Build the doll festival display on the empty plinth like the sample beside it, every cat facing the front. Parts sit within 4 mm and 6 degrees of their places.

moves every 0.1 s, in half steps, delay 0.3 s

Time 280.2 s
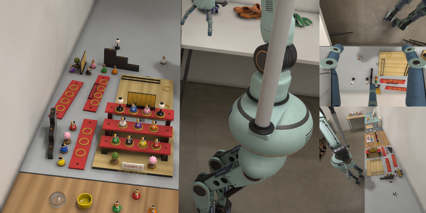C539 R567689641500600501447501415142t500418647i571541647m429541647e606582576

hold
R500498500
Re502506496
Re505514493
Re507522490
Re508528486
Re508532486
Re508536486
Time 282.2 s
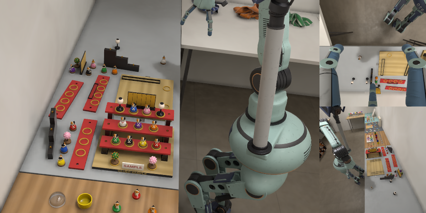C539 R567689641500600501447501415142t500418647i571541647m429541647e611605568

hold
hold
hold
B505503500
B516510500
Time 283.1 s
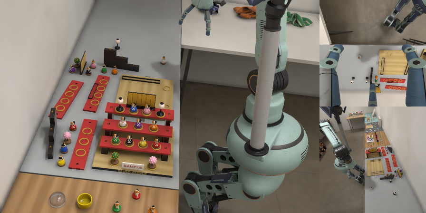C539 R561688641499600501447501415142t500418647i571541647m429541647e603606568

B547529499
B540525499
B530519500
B517511500
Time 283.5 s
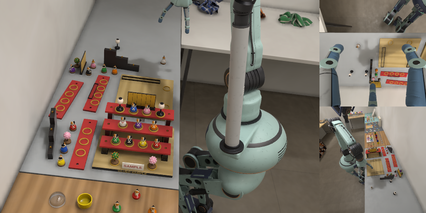C539 R536689641500600501447501415142t500418647i571541647m429541647e579606568

hold
hold
hold
hold
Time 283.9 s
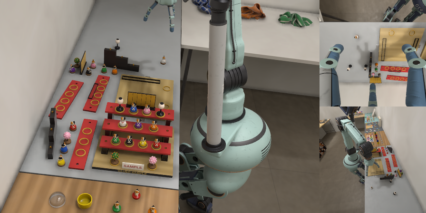C539 R525689641500600501447501415142t500418647i571541647m429541647e568606568

hold
hold
hold
R488502502500498500500t500509500i492495500m508495500
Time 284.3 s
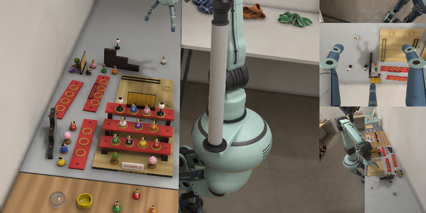C539 R526689641500600501447501415142t500418647i571541647m429541647e569606568

R477506503500494500500t500512500i490494500m510494500
R463518506500490500500t500511500i491495500m509495500
R448532508500486500500t500508499i491495499m509495499
R432548512500482500500t500506500i491495500m509495500
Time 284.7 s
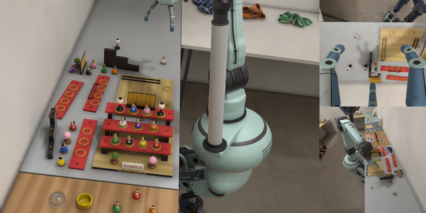C539 R524689641500600501448501414131t500426647i564537647m436537647e568606569

R417558514500480500500t500505500i491495500m509495500
R407566514500476500500t500506500i496498500m504498500
R400572515499474502500t500507500i496498500m504498500
R399576517499474502500t500501500i499499500m501499500
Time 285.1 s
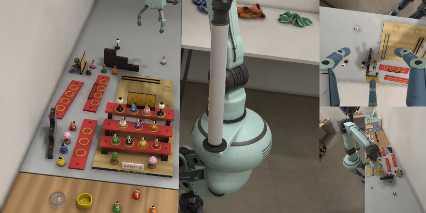C539 R510699644501600501459501409109t500435647i553531647m447531647e560611578

R399576517501474503500t500503501i489494500m511494500
R406570516501476503500t500502500i498499500m502499500
R418562513499480502500t500504500
R440558509499486502500
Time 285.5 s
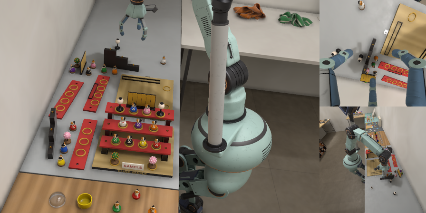C539 R488715648501600500478500402099t500440647i548528647m452528647e545623589

R462552507501490503500
R481540503
R493528501
R497518501
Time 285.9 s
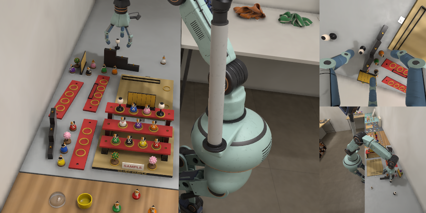C539 R474728650501600500490500401095t500444647i548528647m452528647e534635595

R499510502
hold
hold
R500500500
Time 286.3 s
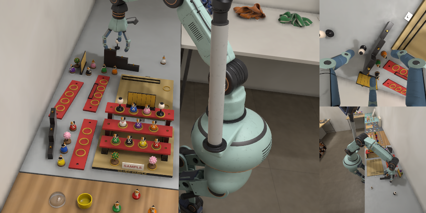C539 R473732650500600500490500400096t500444647i548528647m452528647e533637596

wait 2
R507508499
R512520497
R510534498
R503546499
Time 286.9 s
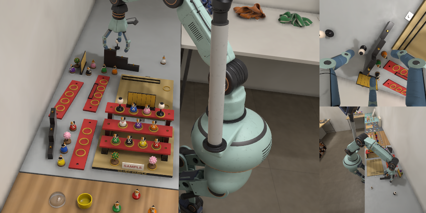C539 R473732650500600500490500400096t500444647i548528647m452528647e533637596

R500554500
R500552500
R500540500
R501528498
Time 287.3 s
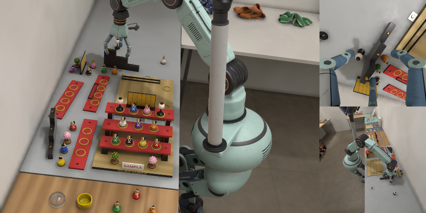C539 R475742650500600500490500400096t500444647i548528647m452528647e532639598

R500518500
R500512500
R500506500
R500502500
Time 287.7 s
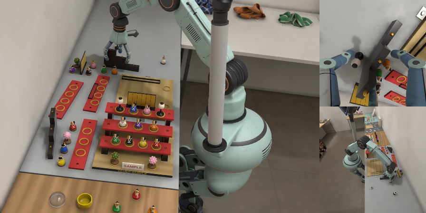C539 R474749649500600500490500400096t500444647i548528647m452528647e530642599

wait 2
Rt500520500i487492500m513492500
Rt500513503
Rt500510503i487493500m513493500
Rt500510503i490494500m510494500
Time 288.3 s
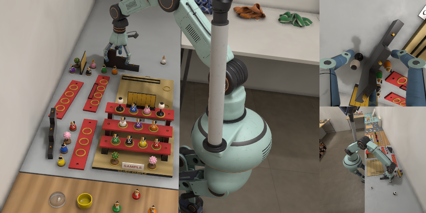C539 R474750650500600500490500400095t500444647i548528647m452528647e530643599

Rt500514501
Rt500516499
Rt500517498
Rt500517497
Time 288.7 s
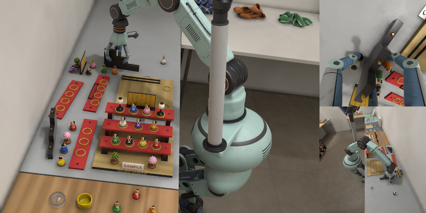C539 R474750650500600500490500400059t500463651i532519647m468519647e530643599

Rt500516496
Rt500514496
Rt500517493m500500499
Rt500518493i499498499m500498499
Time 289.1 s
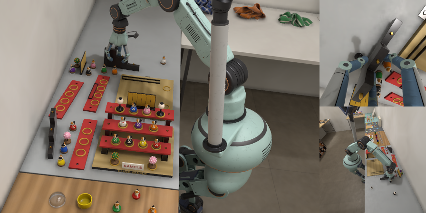C539 R474750650500600500490500400040t500484648i530517647m470517647e530643599

R500498500t500518491i499495498m501495498
R500488500t500519489i499490497m501489498
R500474500t500519488i498486497m502485498
R500454500t500519487i496484497m505484498
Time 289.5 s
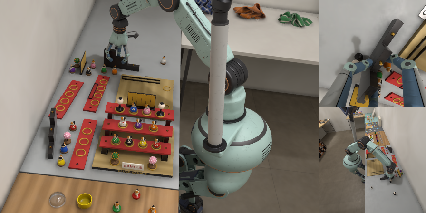C539 R474750650500600500490500400038t500493647i530522647m470522647e530643599

R503436497
R513424484498500499500
R530424465496498498500
R558454438494496499500
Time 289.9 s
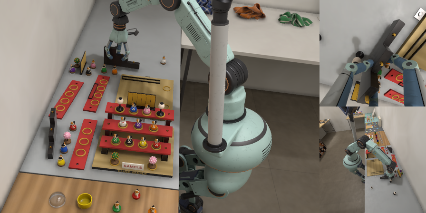C539 R474743650500600500490500400037t500494646i530522646m471522647e532638597

R580488415491494500500
R582510411491494500500
R573522423491494500500
R553532442494496499500
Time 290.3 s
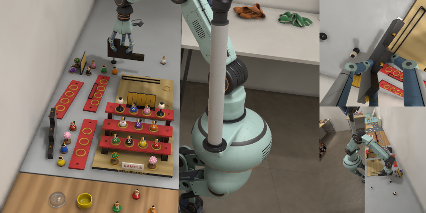C539 R484731639500600497492497400037t500493646i530521646m471522647e542624588

R536540461496498498500
R520538480
R508530491
R503516497
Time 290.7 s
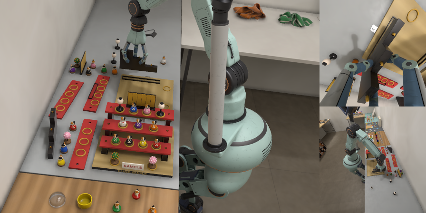C539 R498736624499600493496493400037t500493646i530521646m471522647e547619583

R500508500
hold
hold
R500498500
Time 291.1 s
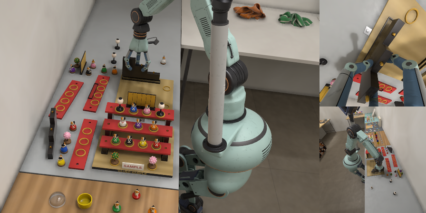C539 R499742622500600492496492400037t500493646i530521646m471522647e546620584

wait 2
R500500500499500502500
R503502503500500504500
R505504504503500508500
R505504504503500508500
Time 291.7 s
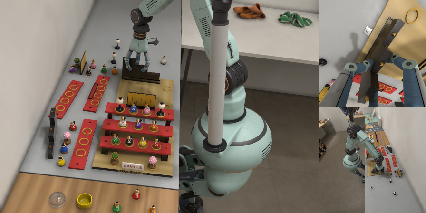C539 R499742622500600492496492400037t500493646i530521646m471522647e546620584

R505504504501502507500
R504504502500502504500
R502506501501500503500
R500506500
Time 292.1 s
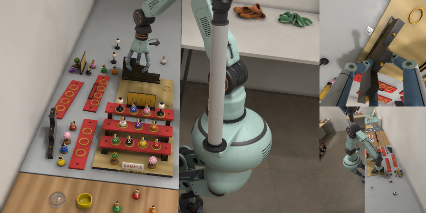C539 R500743623495600493497493400037t500493646i530521646m471522647e547619584

R503506499
R504504500
R506504501
R503504499499500497500
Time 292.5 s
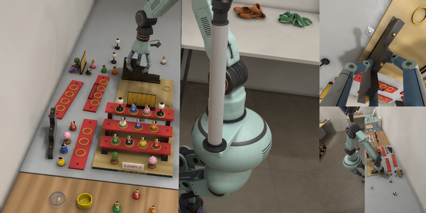C539 R500744623492600494496494400037t500493646i530521646m471522647e547619584

R498506499499500493500
R496508500
R496508500500500496500
R497506501
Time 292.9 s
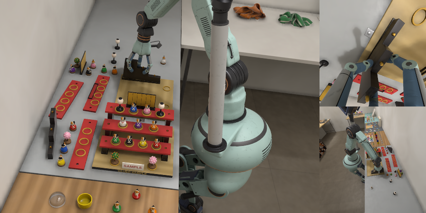C539 R501745623494600493496493400037t500493646i530521646m471522647e546620585

R500502500
hold
hold
R500500500t500502499i500496501m500496500
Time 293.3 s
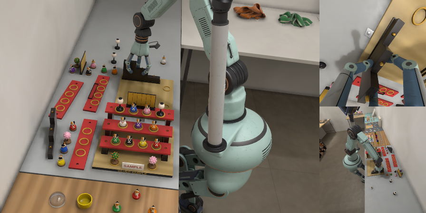C539 R500747623497600493496493400037t500493646i530521646m471522647e545621586

R500498500t500501500i500499500m500499500
R500488500t500499500i501500500m499500500
R500476500t500498499i503501500m497501500
R500456500t500497499i505502500m495502500
R498438499t500474499i517507499m484506499
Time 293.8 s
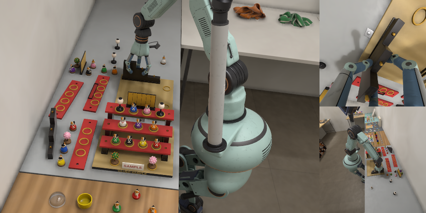C539 R500746623497600493496493400039t500491647i530522647m470522647e546621585

R495420491500502500500t500462500i525511500m476510499
R485410478501508498500t500461500i524511500m477510499
R463434445502520496500i512505500m488505500
R438466412502532496500i501500500m499500500
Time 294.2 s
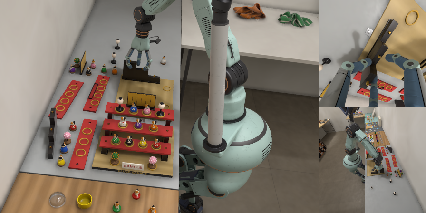C539 R500735623497600493496493400064t500475647i540526647m460526647e551615580

R427488396502538496500i495496500m505496500
R427496392502538496500i493495500m507495500
R428500390502540496500i493496500
R429502393502540496500
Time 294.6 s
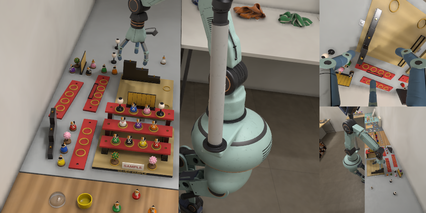C539 R490723609497600496478495403107t500444647i556533647m445532647e552612572

R425504391503540499500i498499500
R426504394503540499500
R426502394503540499500
R426502394503540499500
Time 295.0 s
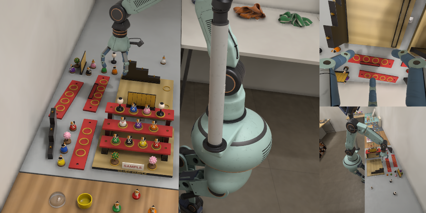C539 R477723588499600498453498412097t500444647i549529647m451528647e547614568

R425502391503540499500
R427504392503540499500
R427504392502540501500
R427502392504538502500
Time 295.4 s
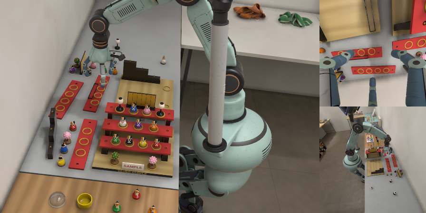C539 R458723562501600501427501432097t500444647i549528647m451528647e533621559

R427502392504538502500
R426502394504538502500
R431502403504536502500
R440506413504532502500
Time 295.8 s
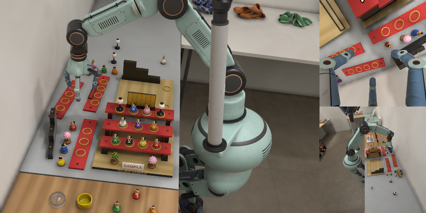C539 R442724539502600504410503456097t500444647i549528647m451528647e520632548

R455514433502524501500
R466524453501518503500
R481528474501510503500
R491526490499504502500
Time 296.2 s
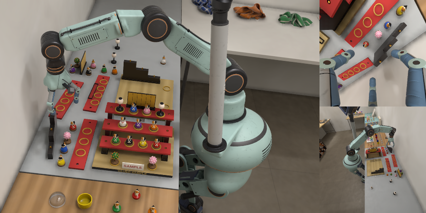C539 R428725518503600506402504480097t500444647i549528647m451528647e508650536

R497516497
R498510499
R500504500500500500500
R500502500
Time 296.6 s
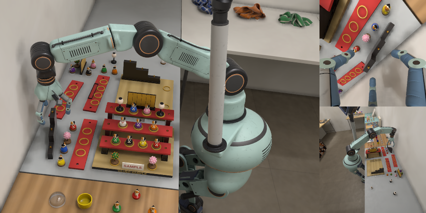C539 R425730513503600507401504487097t500444647i549528647m451528647e506655533

hold
hold
R499504502495502496500
R498512504490502493500
R500532504492502494500
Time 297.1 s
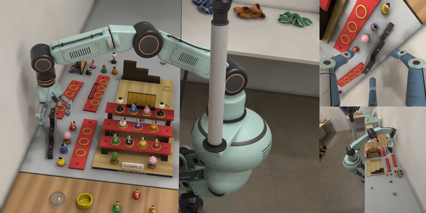C539 R425731513503600506401503487097t500444647i549528647m451528647e506656533

R501550503495500496500
R500560500
R498556499
R500544500
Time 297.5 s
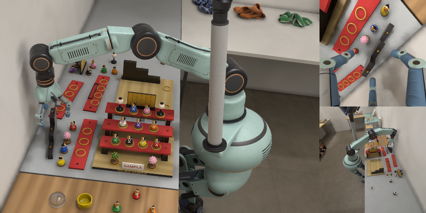C539 R425736514506600501401507488097t500444647i549528647m451528647e503660534

R502532501
R502522501
R500514500
hold
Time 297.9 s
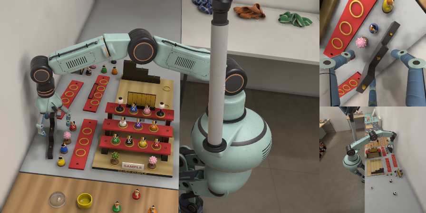C539 R425747513507600501401507488097t500444647i549528647m451528647e502664534

R500502500
hold
hold
Rt500519500i486492500m514492500
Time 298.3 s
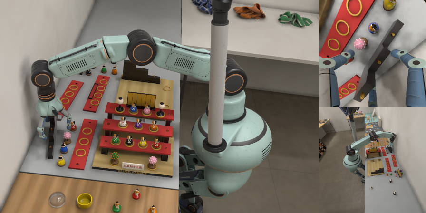C539 R425750514507600501401507488097t500444647i549528647m451528647e502665534

Rt500511503
Rt500509504i487492500m513493500
Rt500509503i490494500m510494500
Rt500514501
Rt500516499
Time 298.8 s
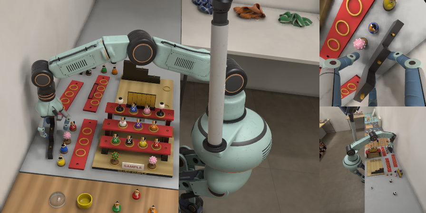C539 R425750514507600501401507488071t500456649i538522647m462522647e502665534

Rt500517498
Rt500516497
Rt500516497
Rt500515496
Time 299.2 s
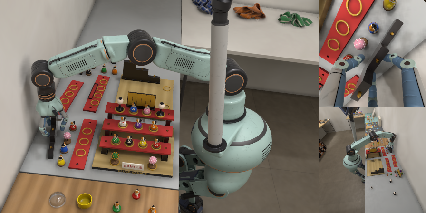C539 R425750513507600501401507488047t500474650i530517647m470517647e502665534

Rt500514496
Rt500516494i500498499m501499499
Rt500518492i499495498m501496498
R500490500t500519490i499491497m501492497
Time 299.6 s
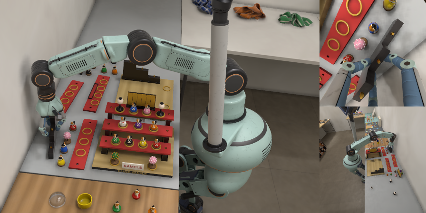C539 R425750513507600501401507488038t500489647i530519647m470519647e502665534

R499476502t500519489i498486497m501487497
R503454503500498500500t500519487i496485497m503485497
R508436506500496500500t500520486i494483497m505484497
R520418513499490502500
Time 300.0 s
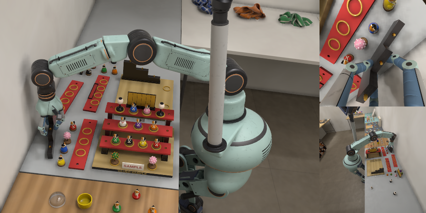C539 R425747514507600501401507488038t500494646i530522646m470522646e502664534

R535410524497480501500
R559410541497468501500
R576416555497458501500
R585420561497454501500
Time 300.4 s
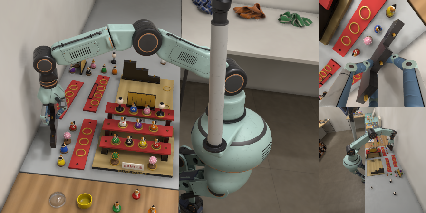C539 R429731517506600501402506479037t500494646i529521646m471522646e508650537

R587420562497452501500
R586422559497452501500
R587422562498450499500
R590430563498450499500
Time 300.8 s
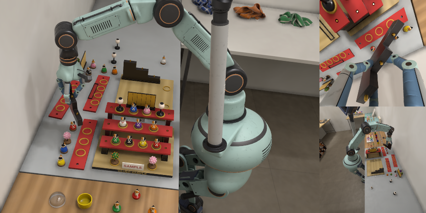C539 R447713529504600500414503448037t500494646i530521646m471522646e526626547

R595442567499448502500
R599466569499444502500
R599496569500444500500
R585544561500452500500
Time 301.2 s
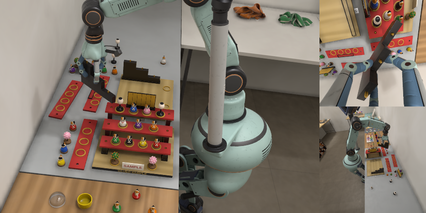C539 R467699543502600500440501420035t500493646i528521646m472522646e548611555

R568586549500462500500
R557608540500468500500
R552612536500472500500
R547606533500476500500
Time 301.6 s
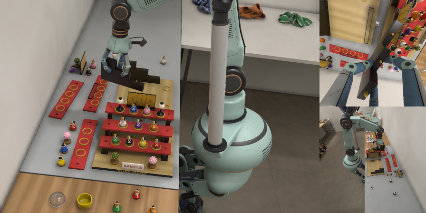C539 R485707556500600500472500404035t500493646i528521646m472522646e563606559

R538592527502480501500
R529576519502484501500
R517562512500490500500
R508544506500496500500
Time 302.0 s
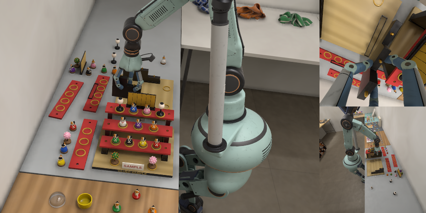C539 R495730563500600500490500400035t500493646i528521646m472522646e558608560

R504530502
R502516501
R500508500
hold
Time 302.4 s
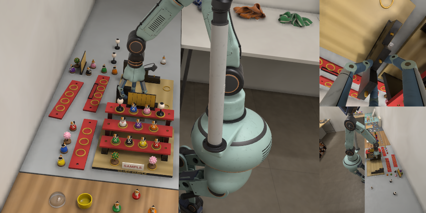C539 R497741564500600500495500400035t500493646i528521646m472522646e552610562

hold
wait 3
R499498502499500502500
R499498502500500504500
R498498504
